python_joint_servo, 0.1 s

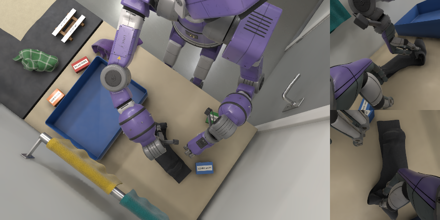R joints 90 0 -94 58 83 -89 35, 420 39 52, -70 -34 -63, 58 24 -78, 0, tips 15 36 125, 22 51 126, 4 50 124, -12 47 122. L joints 18 20 2 127 32 -88 -11, 410 203 84, 0 0 -100, -91 43 0, 40, tips 15 -19 124, 21 -75 125, 4 -75 125, -12 -75 122. Torso joints 482. Base. Camera 498 108 1302, -13 -7 -99, -44 90 0
right.servo_j([1.579, -0.006, -1.645, 1.004, 1.450, -1.556, 0.607])
right.gripper.move(0.000)
right.move_thumb(0.015, 0.036, 0.125)
right.move_index(0.022, 0.051, 0.126)
right.move_middle(0.004, 0.050, 0.124)
right.move_ring(-0.012, 0.047, 0.122)
left.servo_j([0.322, 0.349, 0.043, 2.209, 0.561, -1.532, -0.193])
left.gripper.move(0.040)
left.move_thumb(0.015, -0.019, 0.124)
left.move_index(0.021, -0.075, 0.125)
left.move_middle(0.004, -0.075, 0.125)
left.move_ring(-0.012, -0.075, 0.122)
torso.move(0.482)
base.move(0.000, 0.000, 0.000)

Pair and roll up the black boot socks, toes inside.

right.servo_j([1.562, -0.128, -1.656, 0.751, 1.456, -1.578, 0.446])
right.move_thumb(0.019, 0.070, 0.108)
right.move_index(0.019, 0.031, 0.116)
right.move_middle(0.005, 0.041, 0.120)
left.servo_j([0.322, 0.349, 0.044, 2.209, 0.563, -1.531, -0.194])
